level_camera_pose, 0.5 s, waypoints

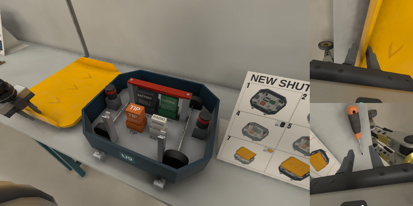R 392 358 5, -26 96 -7, -40 -17 -90, 38. L -498 448 382, 7 98 16, 38 -18 91, 24. Base. Head 20 45. Camera 487, 0 71 71, 100 0 0
R598590251474596493460483410038 L375612345507598516538482591024 B500500500 E500500

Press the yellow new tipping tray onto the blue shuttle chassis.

L375612345507598516538482591000
